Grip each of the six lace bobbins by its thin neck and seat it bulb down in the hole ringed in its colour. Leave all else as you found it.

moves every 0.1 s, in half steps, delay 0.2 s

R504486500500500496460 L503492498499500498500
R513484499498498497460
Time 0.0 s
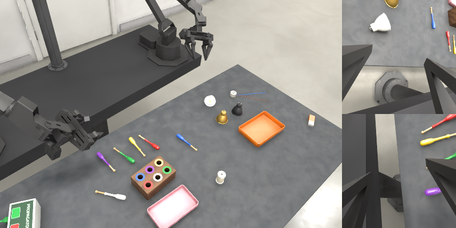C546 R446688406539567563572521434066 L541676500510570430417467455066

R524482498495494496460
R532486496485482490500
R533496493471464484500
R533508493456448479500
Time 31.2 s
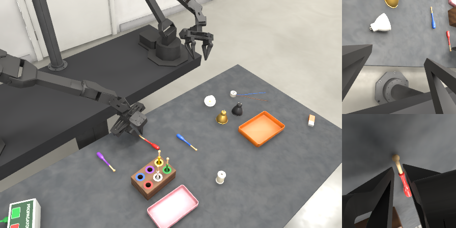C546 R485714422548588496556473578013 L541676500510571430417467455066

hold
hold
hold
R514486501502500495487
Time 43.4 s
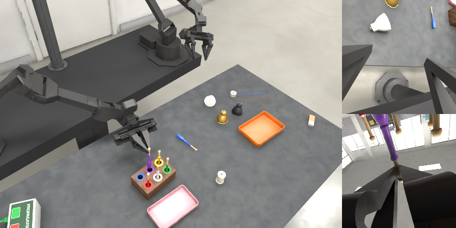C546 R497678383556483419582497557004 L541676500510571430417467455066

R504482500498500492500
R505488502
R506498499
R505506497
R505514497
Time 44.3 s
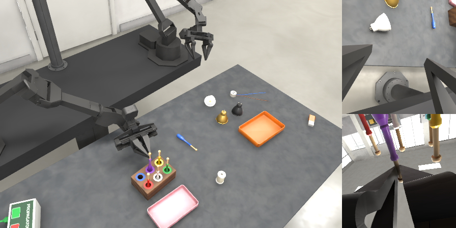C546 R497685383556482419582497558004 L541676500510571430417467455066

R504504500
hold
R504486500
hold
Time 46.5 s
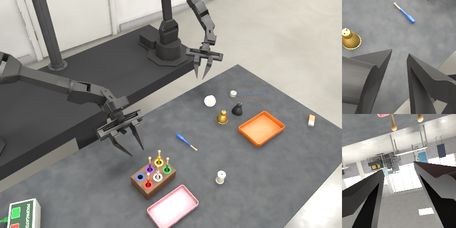C546 R487669370562540433573500568062 L540680466484569430404504526020

R470478418554490522500 L496510411491580459500
R474490418553492521500 L497510412492580457500
R474504416550492520500 L495510413492580457500
R474514418545494518500 L495512413492582457500
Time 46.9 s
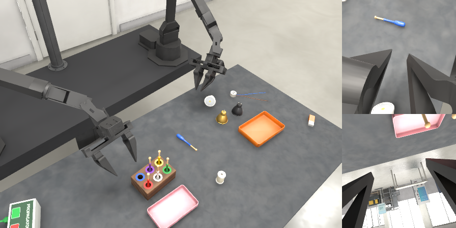C546 R481672355554570453568496573066 L539683452469572438428525565020

R476526424539496517500 L496514411492582457500
R478526441530498513500 L496516408492582457500
R484512459519500505500 L497518405490580458500
R491500475 L499522404490580458500
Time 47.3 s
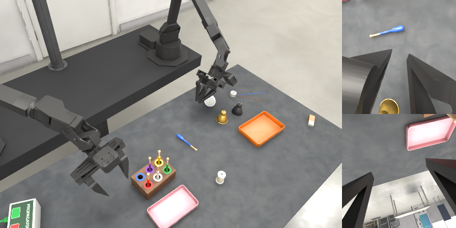C546 R476677341545585474565489575066 L538687439462579452472540587020

R499490489503500498500 L499528404490580458500
L498534407490578458500
L493540410491574459500
L490544421492564465500
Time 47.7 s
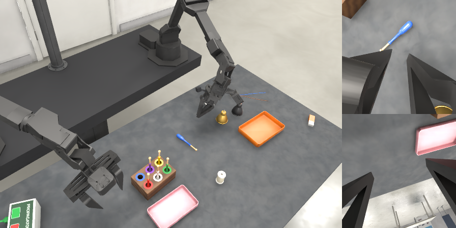C546 R473680337542588479566486574066 L538693425462586466522544587020

L488548433493550472500
L492542449493534479500
L496530461494520485500
L500514472
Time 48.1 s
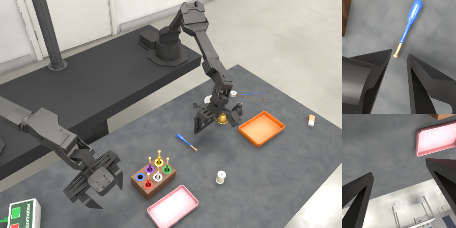C546 R473680337542589479566486574066 L536703413468592476558539572020

hold
L503490485
hold
hold
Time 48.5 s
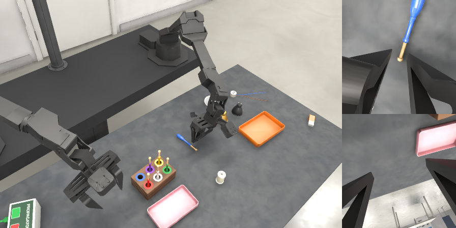C546 R473680337542589479566486574066 L535708411470593478563537568020

L506484490495502498493
L508488491
L507496487496502500500
L505504484
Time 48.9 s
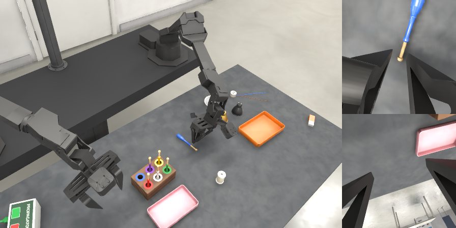C546 R473680337542589479566486574066 L535708410470593478564537568013

L499510482
L495512482
L492506482
L492500482493502499500
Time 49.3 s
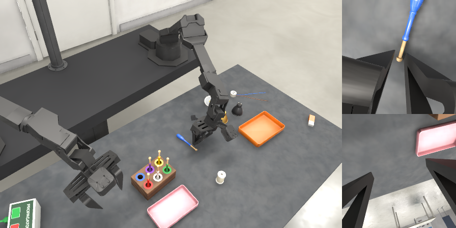C546 R473680337542589479566486574066 L536712410470593478564537568013

hold
hold
hold
hold
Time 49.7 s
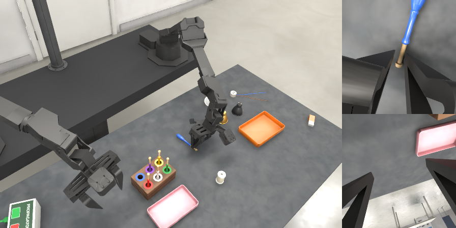C546 R473680337542589479566486574066 L535715409469593478564537567013

L499488487
L501492486
L501492486
hold
L500488488
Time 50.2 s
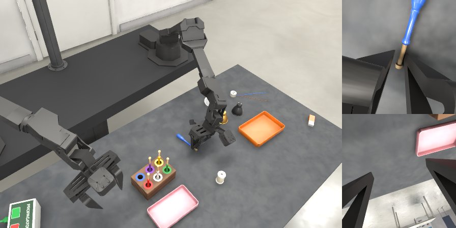C546 R473680337542589479566486574066 L535715408469593478564537567013

hold
L500488488496500500487
hold
hold
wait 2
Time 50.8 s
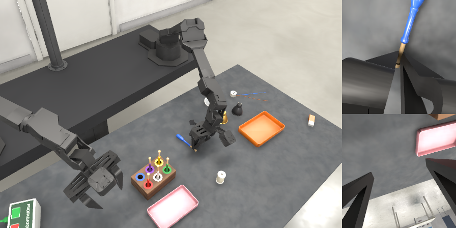C546 R473680337542589479566486574066 L535716408469593478564537567003

hold
L500450488492500498500
L498414485487500493500
L485378474478500485500
L468344459466500476500
L445328444454500464500
L427326436448500456500
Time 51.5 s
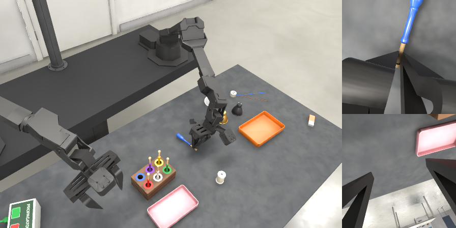C546 R473680337542589479566486574066 L535710407473593475565537567003

L423330433444500449500
L426334434440500447500
L432342440437500446500
L434348443437500446500
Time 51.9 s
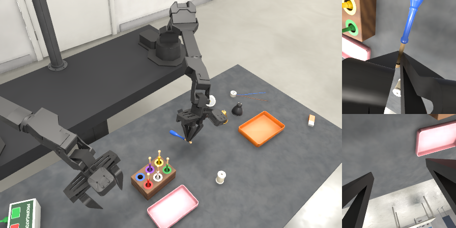C546 R473680337542589479566486574066 L524690398494589454572535559003

L435366442440502447500
L432382440446502448500
L429388439450504448500
L425388441450502448500
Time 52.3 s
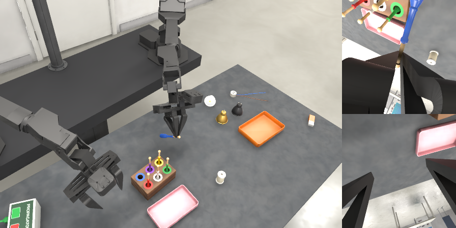C546 R473680337542589479566486574066 L514675389518570431581529551003

L416404437451502445500
L409424436450500448500
L411462440453500449500
L422498447456500454500
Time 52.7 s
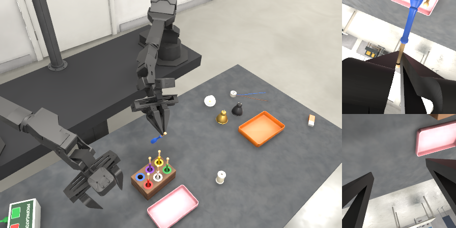C546 R473680337542589479566486574066 L502662379534544417587519546003

L444528458464500461500
L466542469470498467500
L486540480475498475500
L498532488480498481500
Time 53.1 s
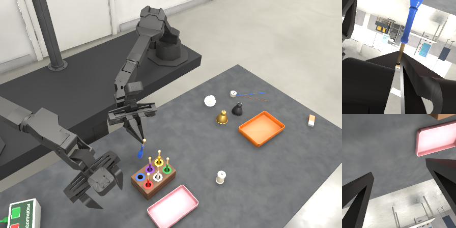C546 R473680337542589479566486574066 L489667372542518411590508543003

L501516493484500488500
L497502495
L498490497
hold
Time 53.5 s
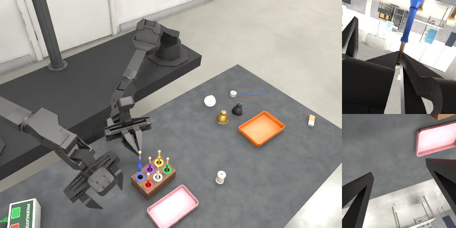C546 R473680337542589479566486574066 L488676370543507410590504544003

hold
L499474498495500498500
L499476498
L499482498495500496500
L501490497496498493500
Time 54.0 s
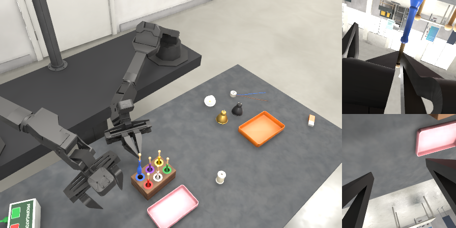C546 R473680337542589479566486574066 L488677370543505410590503544003

L501502497
L502512495
L500514496
L499518494
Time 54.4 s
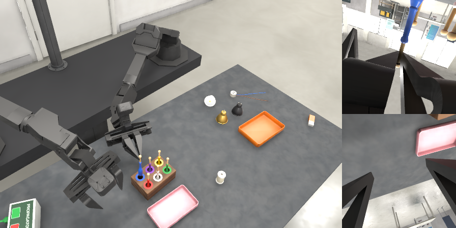C546 R473680337542589479566486574066 L489681370544505410590500544003

L497514495
L497514495493500499500
L495506496
L495498496
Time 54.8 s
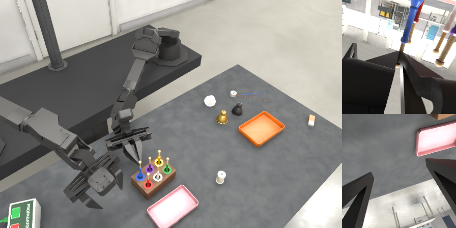C546 R473680337542589479566486574066 L489688369544505410590500544004

L495488496
hold
hold
hold
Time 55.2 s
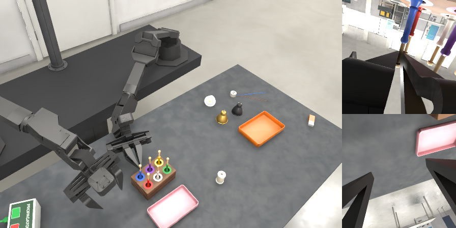C546 R473680337542589479566486574066 L489692369544505410590500544004

L498462497
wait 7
L498462497494500501516
hold
hold
hold
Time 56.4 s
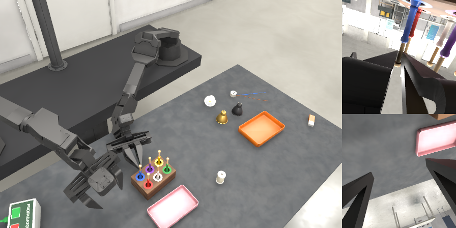C546 R473680337542589479566486574066 L489692369544505410590499544020

hold
L496448500491500500500
L492428507489500501500
L484412525488498502500
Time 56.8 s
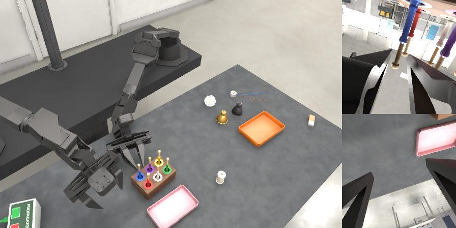C546 R473680337542589479566486574066 L489692369544505410590499544020

L474392547
L468374573
L469364596
L478360600
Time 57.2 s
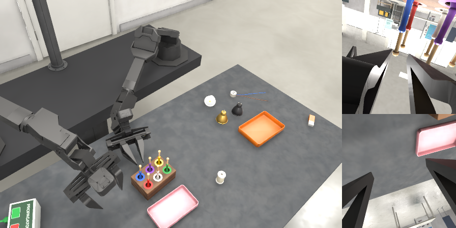C546 R473680337542589479566486574066 L487687376545504411589500545020

L492366592491500500540
L502386572492500502540
L507408553492500502525
L505428534
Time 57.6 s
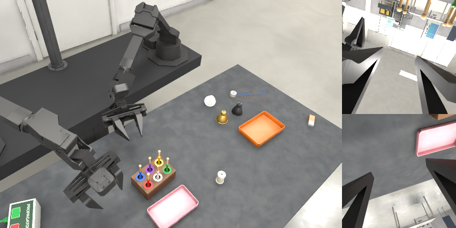C546 R473680337542589479566486574066 L484674390545504411589500545060

L504442519
hold
hold
hold
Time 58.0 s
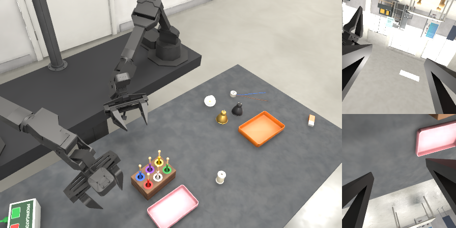C546 R473680337542589479566486574066 L485671394545504411589500545066

hold
hold
hold
hold
